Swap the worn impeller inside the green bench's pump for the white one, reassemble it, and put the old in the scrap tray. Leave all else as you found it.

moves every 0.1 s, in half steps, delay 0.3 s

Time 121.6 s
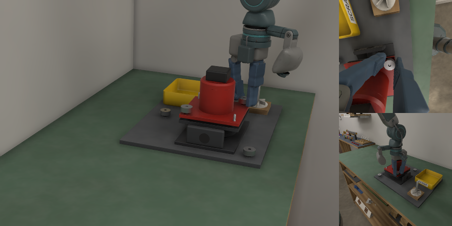C521 R551603537500600499578499437025e601463506

R506498492502542500500
R504498486500584500500
R498498484500602500500
R496498486500606500500
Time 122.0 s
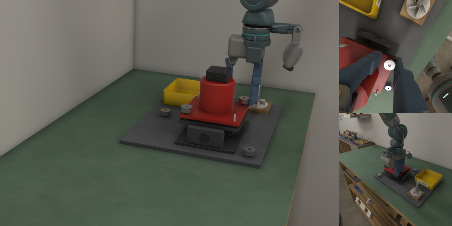C521 R551603539500600499598500479034e602463507

R494498486500606500500
R492498488500606500500
R490498490500606500500
R490498494500600500466
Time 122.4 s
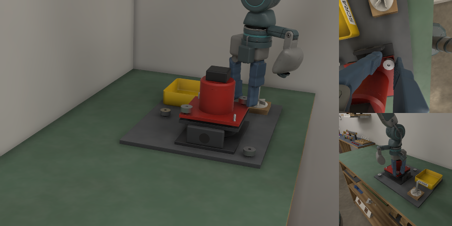C521 R551603536500600500562500422034e601463505

R494498500500564500500
R500498504500516500500
R506496502498458500500
R510496504500416502500
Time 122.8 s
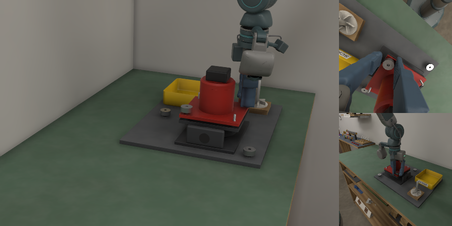C521 R549603534500600500490500401032e600463504

R512496506500398502500
R510496508500394500500
R508496510502394500500
R506496510502394500500
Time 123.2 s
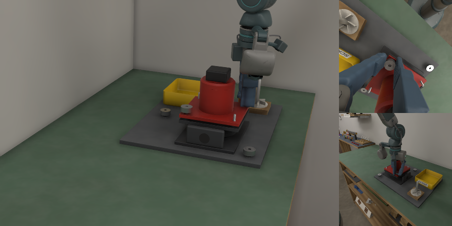C521 R549603535500600500511500401024e600463505

R504496512502394500500
R502496510502400500510
R504496506502438502500
R506496500502484502500
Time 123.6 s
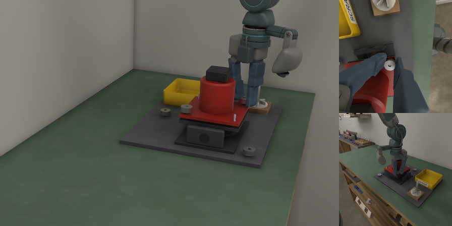C521 R551603537500600499578499437024e601463506

R506496494500540500500
R504498486500584498500
R500498484500604500500
R496498484500606500500
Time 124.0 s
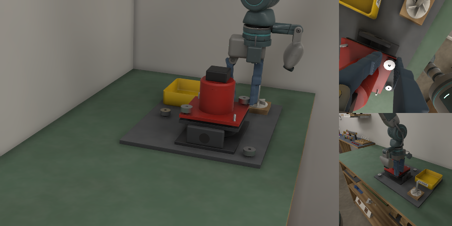C521 R551602539499600500598500478034e602463506

R492498486500606500500
R490498488500606500500
R490498492500606500500
R490498494500600500466
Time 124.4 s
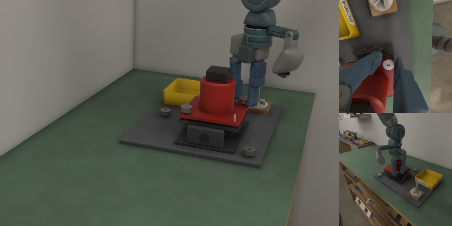C521 R551602536500600500562500421034e601463505

R494498500500562500500
R502498504500516500500
R508498506500460502500
R512496504500416502500
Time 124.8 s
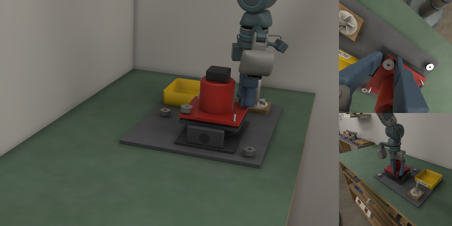C521 R548603534500600500490500401034e600463504

R512496506500396500500
R510496508502394500500
R508496510502394500500
R506496510502394500500
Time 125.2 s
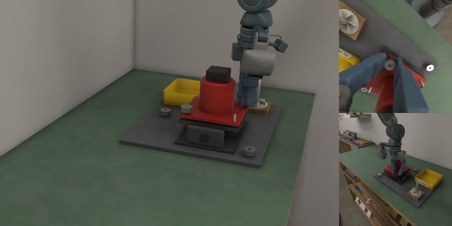C521 R549603535499600500511500401024e601463505

R504496512502394500500
R502496510502402500510
R504496506502438502500
R506496500502484502500
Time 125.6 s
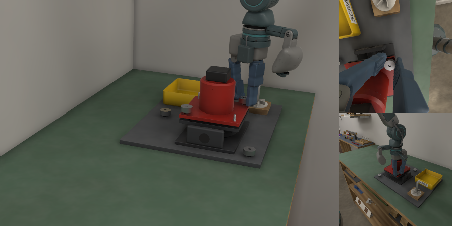C521 R551603537500600499578499437024e601463506

R506498494500540500500
R504498488500584498500
R500498484500604500500
R496498484500606500500
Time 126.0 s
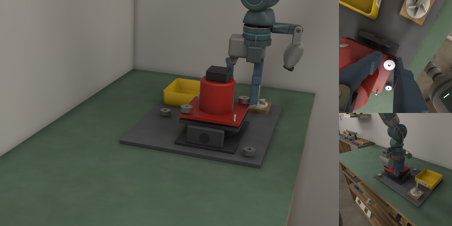C521 R551602539500600500598500478034e602463506

R492498486500606500500
R490498488500606500500
R490498492500606500500
R490498494500598500500
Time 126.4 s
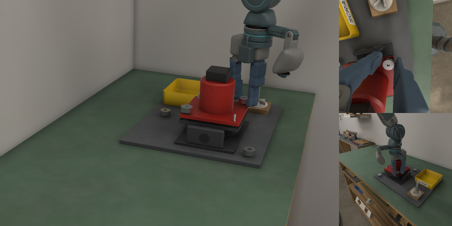C521 R551602536500600500562500421034e601463505

R494498496500562500500
R500498498500524500500
hold
hold
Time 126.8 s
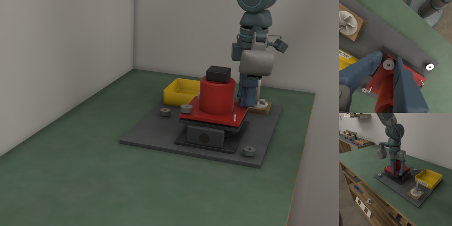C521 R548603534500600500490500401034e600463504

R502496502500498502466
R504496504500492502500
R508498506500456500500
R510498506500416500500
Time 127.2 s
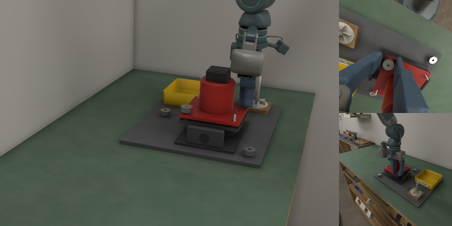C521 R548603534500600500479500402034e600463504

R510498508500398500500
R510498508500394500500
R508498510502394500500
R506498510502394502500
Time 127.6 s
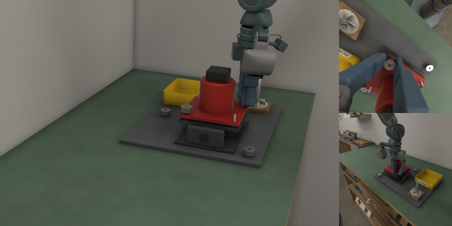C521 R549602535500600500511500401024e601463505

R504498512502394502500
R502498510502400502510
R504498506502438502500
R506498500502484502500
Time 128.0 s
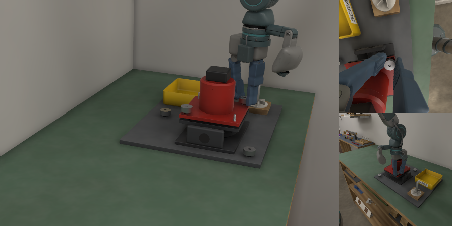C521 R551602537500600499578499437024e601463506

R506498494502540500500
R504498486500584500500
R498498484500604500500
R496496486500606500500
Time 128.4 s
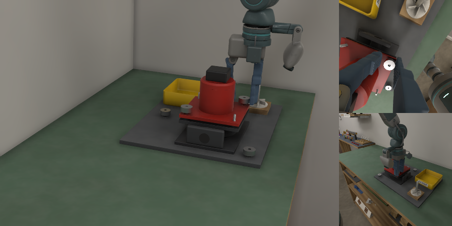C521 R551602539500600499598500478034e602463506

R492496488500606500500
R492498488500606500500
R490498490500606500500
R490498494500600500466
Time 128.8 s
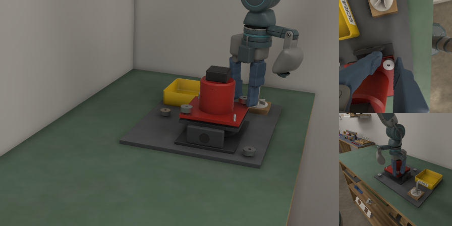C521 R551602536500600500562500422034e601463505

R494498500500562500500
R500498504500516500500
R508498504500460502500
R512496504500416502500
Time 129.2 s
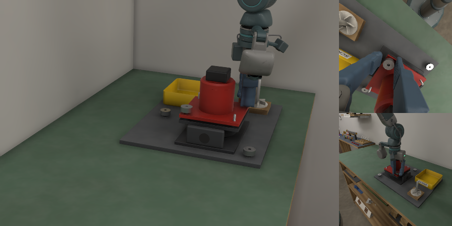C521 R549602534500600500490500401034e600463504

R512496506500396500500
R510496508502394500500
R508496510502394500500
R506496510502394500500
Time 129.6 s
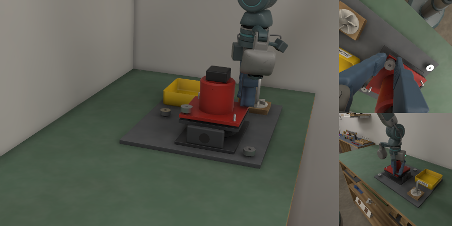C521 R549603535499600500511500401024e601463505

R504496512502394500500
R502496512502400500510
R504496506502438502500
R506496500502484502500
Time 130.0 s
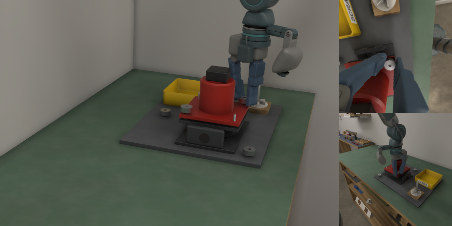C521 R551602537500600499578500437024e601463506

R506498492500540500500
R504498488500584500500
R500498486500604500500
R496498484500606500500
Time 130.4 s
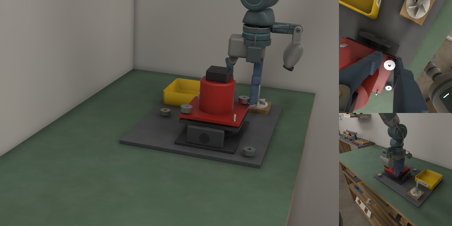C521 R551602539500600500598500479034e602463506

R492498486500606500500
R492498488500606500500
R490498492500606500500
R490498494500600500466
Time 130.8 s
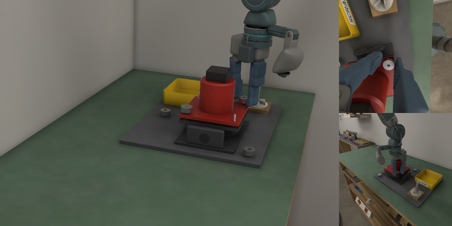C521 R551602536500600500562500421034e601463505

R494496498500562500500
R500498504498516500500
R508498506500460502500
R512498504500416502500
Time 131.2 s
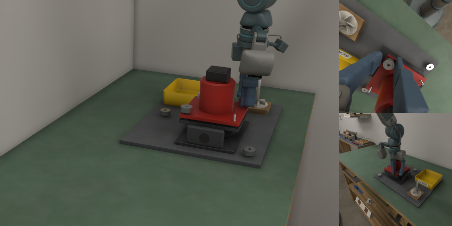C521 R548602534500600500490500401034e600463504

R512498506500396500500
R512498508502394500500
R510498510502394500500
R506498510502394500500
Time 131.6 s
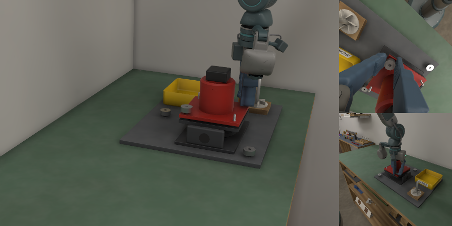C521 R549602535499600500510500401024e601463505

R504498512502394500500
R502498512502400500510
R504498506502438500500
R506498500502484500500
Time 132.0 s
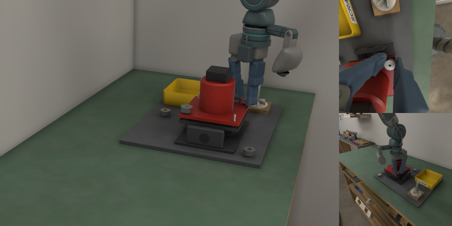C521 R551602537500600499578500437024e601463506

R506498494502540500500
R504496488500584500500
R500496484500604502500
R496498484500606500500
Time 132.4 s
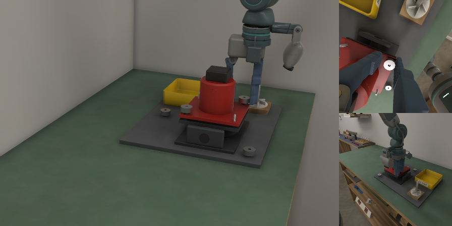C521 R551602539500600500598500478034e601463506

R492498486500606500500
R490498488500606500500
R490496492500606500500
R490498494500598500466
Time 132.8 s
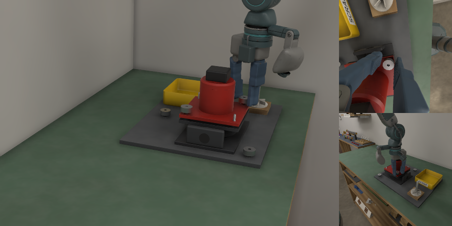C521 R551602536500600500562500421034e601463505

R494498500500562500500
R500498504500516500500
R508498506500460502500
R512498504500418502500
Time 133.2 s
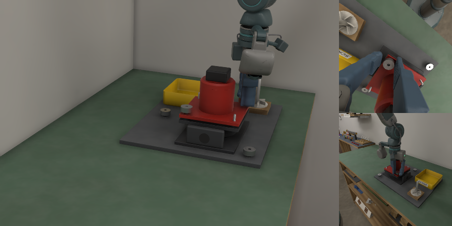C521 R549602534500600500490500400034e600463504

R512498506500398500500
R512498508502394500500
R510498510502392500500
R508498512502394500500
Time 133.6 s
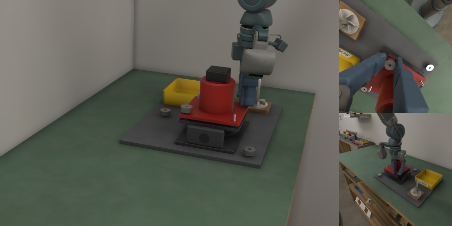C521 R549602535499600500510500401024e601463505

R504498512502394500500
R502498512502402500500
R502498508502438502500
R502498504502476502500
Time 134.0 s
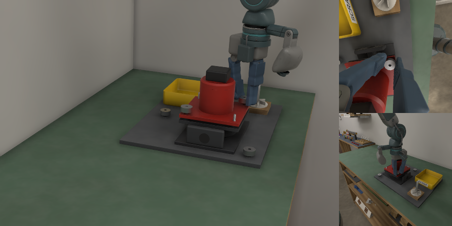C521 R551602537500600499578500437024e601463506

hold
hold
R504498500502502500510
R508498498502510500500
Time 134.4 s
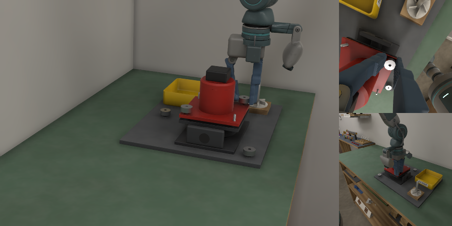C521 R551602539500600499598500480024e601463506

R508498492500544502500
R504496488500584502500
R498496486500602500500
R494498484500606500500
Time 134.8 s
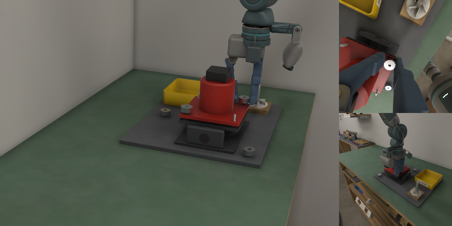C521 R551602539501600500598499478034e601463506

R492498486500606500500
R492498488500606500500
R490498492500606500500
R490498494500600500466
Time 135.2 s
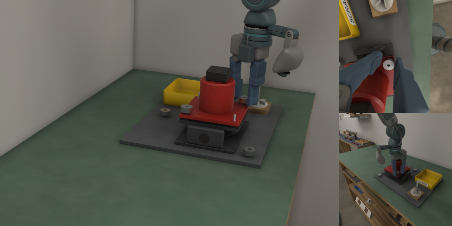C521 R551602536500600500562500422034e601463505

R494496498500562500500
R500498504500516500500
R508498506500460502500
R512498504498416502500
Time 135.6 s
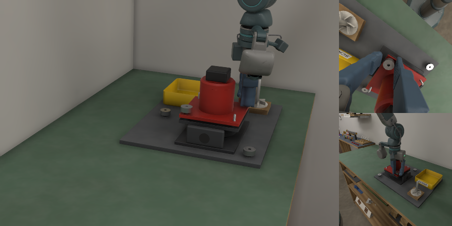C521 R549602534500600500490500401034e600463504

R512498506500396500500
R512498508502394500500
R510498510502394500500
R506498510502394500500
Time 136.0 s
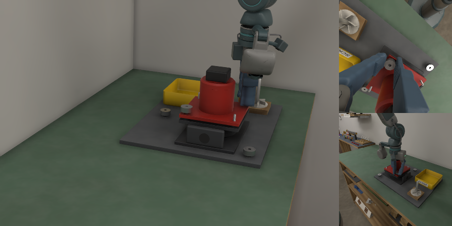C521 R549602535499600499511500401024e601463505

R504498512502394500500
R502498512502400500510
R504498506502438502500
R506498500502484502500
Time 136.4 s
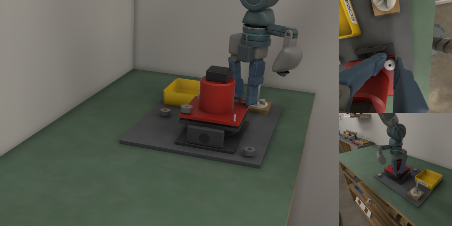C521 R551602537500600499578500437024e601463506

R506498494502540500500
R504498488500584500500
R500496484500604500500
R496496484500606500500
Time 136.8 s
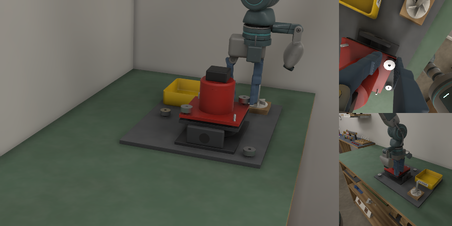C521 R551602539500600500598500479034e602463506

R492498486500606500500
R490498488500606500500
R490498492498606500500
R490498494498600500466
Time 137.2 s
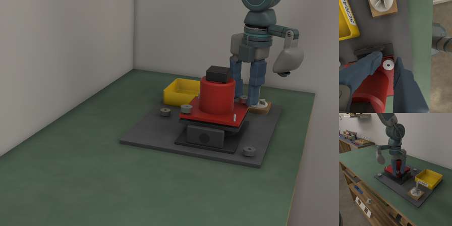C521 R551602536500600500562500422034e602462505

R494498500500562500500
R500498504500516500500
R508496504500460502500
R512496504500416502500
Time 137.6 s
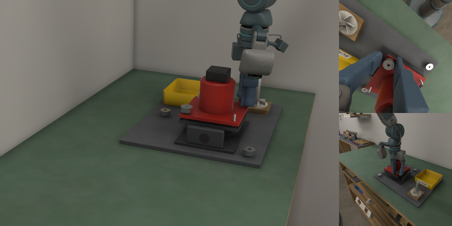C521 R549602534500600500490500401034e600463504

R514496506502396500500
R512496508502394500500
R510496510502394500500
R508496512502394500500
